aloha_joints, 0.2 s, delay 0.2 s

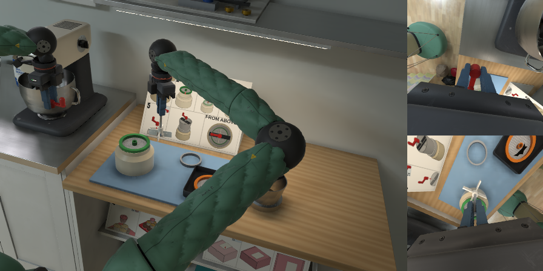R joints 126 48 -111 96 -66 94 -77, 779 -297 240, 0 0 -100, -85 -52 0, 7. L joints 134 28 -118 99 -53 82 -46, 735 61 255, 0 0 -100, 97 -25 0, 23. Torso joints 492. Camera -309 -424 872, 84 -2 -55, 4 -100 9
[2.346, 0.494, -2.056, 1.721, -0.925, 1.432, -0.810, 0.21, 2.204, 0.836, -1.933, 1.678, -1.158, 1.644, -1.341, 0.06, 0.492]

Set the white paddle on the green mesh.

[2.347, 0.492, -2.056, 1.720, -0.924, 1.433, -0.809, 0.00, 2.201, 0.762, -1.903, 1.730, -1.123, 1.614, -1.219, 0.00, 0.491]
